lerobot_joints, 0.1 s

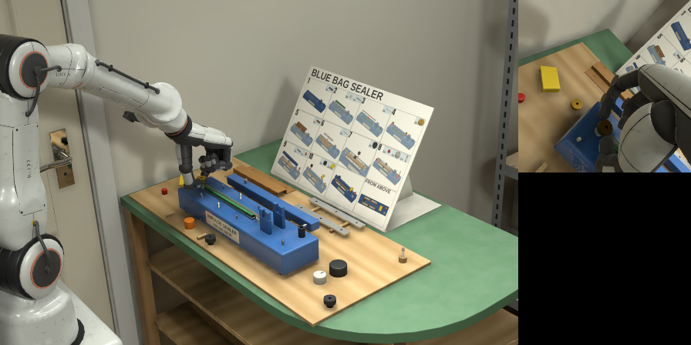R joints -21 4 121 -18 20 11, 584 212 77, 2 0 -100, 96 27 2, 12, tips 16 43 154, 35 89 157, 9 63 99, -14 58 88, -31 58 79. Torso joints 457. Base. Camera -322 -1293 960, 52 73 -44, 80 -60 -5
{"j1.pos": -21.3, "j2.pos": 4.2, "j3.pos": 120.6, "j4.pos": -17.6, "j5.pos": 20.4, "j6.pos": 11.3, "grip.pos": 8, "thumb_x.pos": 15.5, "thumb_y.pos": 43.2, "thumb_z.pos": 154.4, "index_x.pos": 34.5, "index_y.pos": 88.7, "index_z.pos": 156.8, "middle_x.pos": 9.0, "middle_y.pos": 63.4, "middle_z.pos": 98.9, "ring_x.pos": -13.6, "ring_y.pos": 58.4, "ring_z.pos": 88.2, "little_x.pos": -30.6, "little_y.pos": 57.9, "little_z.pos": 79.2, "t1.pos": 457.2, "forward.pos": 0.0, "left.pos": 0.0, "turn_left.pos": 0.0}

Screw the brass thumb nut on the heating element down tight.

{"j1.pos": -21.3, "j2.pos": 4.2, "j3.pos": 120.6, "j4.pos": -17.6, "j5.pos": 20.4, "j6.pos": 11.4, "grip.pos": 1, "thumb_x.pos": 7.5, "thumb_y.pos": 50.2, "thumb_z.pos": 153.4, "index_x.pos": 41.5, "index_y.pos": 81.7, "index_z.pos": 155.8, "middle_x.pos": 9.0, "middle_y.pos": 63.4, "middle_z.pos": 98.1, "ring_x.pos": -13.7, "ring_y.pos": 58.4, "ring_z.pos": 88.3, "little_x.pos": -30.3, "little_y.pos": 57.9, "little_z.pos": 79.3, "t1.pos": 457.2, "forward.pos": -0.1, "left.pos": -0.2, "turn_left.pos": 0.0}
